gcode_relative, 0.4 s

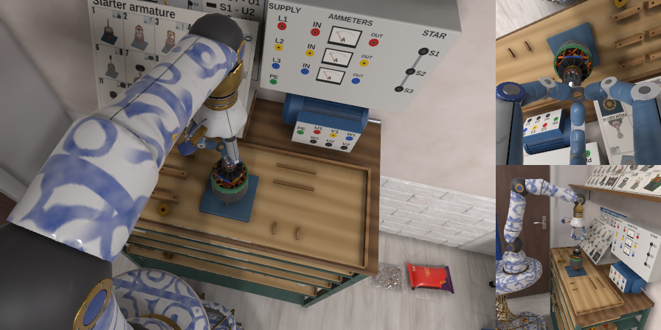R 446 -53 252, 0 0 -100, 76 65 0, 17, tips 0 -17 133, 14 8 133, -15 8 133. Base. Camera 120 -158 797, 48 7 -87, 22 -97 4

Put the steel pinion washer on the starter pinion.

G91 G1 X7.0 Y-8.1 Z-7.5 A0.0 B0.0 C0.0 S2.4
